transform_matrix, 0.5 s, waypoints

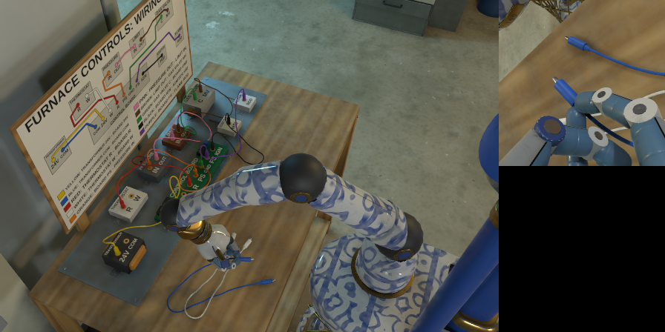R 417 127 932, -48 -24 -85, 77 34 -53, 13, tips 0 29 102, 7 -2 142, -7 -2 142. Base. Camera 138 685 2071, 26 -58 -77, -91 -41 1
matrix: -0.420 0.772 -0.477 0.417 0.907 0.345 -0.241 0.127 -0.022 -0.534 -0.845 0.932; gripper: 0.013; thumb: 0.000 0.029 0.102; index: 0.007 -0.002 0.142; middle: -0.007 -0.002 0.142
base: 0.000 0.000 0.000

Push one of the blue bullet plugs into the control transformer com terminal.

matrix: -0.372 0.924 -0.081 0.504 0.926 0.364 -0.103 0.145 -0.066 -0.114 -0.991 0.993; index: -0.007 -0.003 0.134; middle: 0.008 -0.003 0.134
